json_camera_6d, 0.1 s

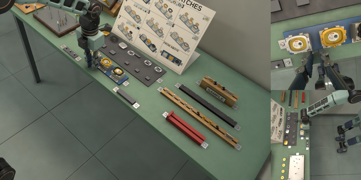R -189 -111 1055, -10 61 78, 78 54 -32, 17. Base. Camera 1616, 11 -62 -78
{"arm": {"position": [-0.189, -0.111, 1.055], "rotation": [0.620, -0.575, 0.534, 0.778, 0.540, -0.322], "gripper": 0.017}, "base": [0.000, 0.000, 0.000]}

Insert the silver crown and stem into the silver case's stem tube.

{"arm": {"position": [-0.190, -0.109, 1.054], "rotation": [0.620, -0.574, 0.534, 0.778, 0.539, -0.323], "gripper": 0.015}, "base": [0.000, 0.000, 0.000]}
